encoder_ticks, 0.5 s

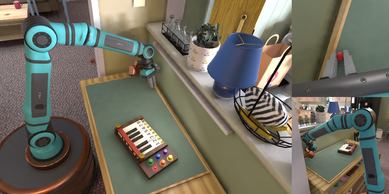R joints -48 11 106 -22 57 -101, 583 464 40, 32 -12 -94, -35 -94 0, 16. Camera 805 -502 863, -19 70 -68, 95 31 5
1507,2169,3257,1794,2700,900,16

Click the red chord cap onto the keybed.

1587,2132,3260,1834,2748,944,0
